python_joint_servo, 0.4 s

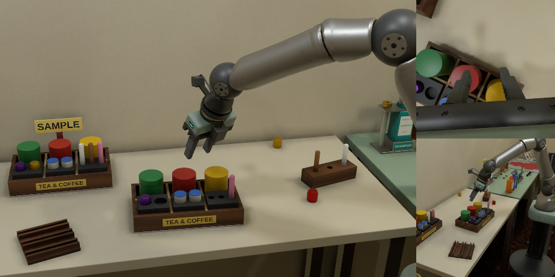R joints 37 25 -5 94 -12 38 32, 484 -429 953, 19 -38 -90, -91 -42 -1, 45. Torso joints 421. Camera 745 754 1573, -21 -87 -44, -97 23 2
arm.servo_j([0.638, 0.445, -0.092, 1.641, -0.205, 0.660, 0.559])
arm.gripper.move(0.045)
torso.move(0.421)

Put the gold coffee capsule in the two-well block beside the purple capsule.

arm.servo_j([0.861, 0.470, -0.038, 1.627, -0.119, 0.699, 0.390])
torso.move(0.420)
